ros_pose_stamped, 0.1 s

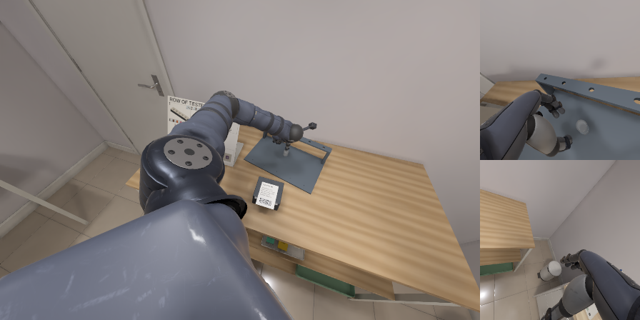R 352 -437 525, 0 0 -100, 100 0 0, 96, tips 15 -12 123, 21 106 124, 4 106 125, -13 107 122, -28 104 102. L 576 508 95, 20 -3 -98, -15 -99 0, 40, tips 15 -19 125, 24 -74 125, 6 -74 126, -10 -40 66, -21 -39 59. Base. Head 63 51. Camera 85 68 725, 29 56 -77, 89 -46 0
right_pose: {position: {x: 0.3515, y: -0.4372, z: 0.5254}, orientation: {x: -0.707, y: -0.707, z: 0.000, w: 0.000}}
right_gripper: {position: 0.0960}
right_thumb: {thumb_x: 0.0149, thumb_y: -0.0120, thumb_z: 0.1231}
right_index: {index_x: 0.0211, index_y: 0.1057, index_z: 0.1242}
right_middle: {middle_x: 0.0039, middle_y: 0.1063, middle_z: 0.1253}
right_ring: {ring_x: -0.0126, ring_y: 0.1067, ring_z: 0.1216}
right_little: {little_x: -0.0282, little_y: 0.1044, little_z: 0.1022}
left_pose: {position: {x: 0.5762, y: 0.5081, z: 0.0954}, orientation: {x: 0.992, y: -0.075, z: 0.101, w: 0.008}}
left_gripper: {position: 0.0401}
left_thumb: {thumb_x: 0.0154, thumb_y: -0.0191, thumb_z: 0.1246}
left_index: {index_x: 0.0239, index_y: -0.0742, index_z: 0.1252}
left_middle: {middle_x: 0.0063, middle_y: -0.0743, middle_z: 0.1256}
left_ring: {ring_x: -0.0101, ring_y: -0.0403, ring_z: 0.0658}
left_little: {little_x: -0.0212, little_y: -0.0394, little_z: 0.0593}
base: {forward: 0.0000, left: 0.0000, turn_left: 0.000}
head: {pan: 1.094, tilt: 0.886}

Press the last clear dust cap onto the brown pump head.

right_pose: {position: {x: 0.3515, y: -0.4371, z: 0.5254}, orientation: {x: -0.707, y: -0.707, z: 0.000, w: 0.000}}
left_pose: {position: {x: 0.5966, y: 0.5046, z: 0.0707}, orientation: {x: 0.990, y: -0.096, z: 0.105, w: 0.011}}
left_gripper: {position: 0.0397}
left_thumb: {thumb_x: 0.0155, thumb_y: -0.0191, thumb_z: 0.1246}
left_index: {index_x: 0.0243, index_y: -0.0746, index_z: 0.1252}
left_middle: {middle_x: 0.0063, middle_y: -0.0748, middle_z: 0.1255}
left_ring: {ring_x: -0.0102, ring_y: -0.0403, ring_z: 0.0655}
left_little: {little_x: -0.0208, little_y: -0.0393, little_z: 0.0593}
base: {forward: 0.0001, left: 0.0002, turn_left: 0.000}
head: {pan: 1.092, tilt: 0.885}
